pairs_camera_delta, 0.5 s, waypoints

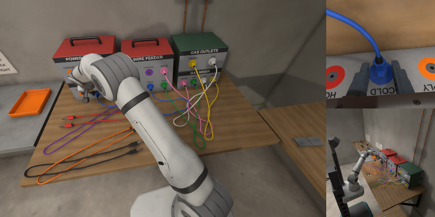R -380 -88 858, -9 24 97, -99 12 -12, 34. Base. Head -15 47. Camera 624, 0 -69 -73

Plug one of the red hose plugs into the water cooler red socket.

position x=-3 y=-11 z=-49 rotation rx=-2.6 ry=-10.4 rz=-12.1 grip=+24 | base forward=+0 left=+0 turn_left=+0.0
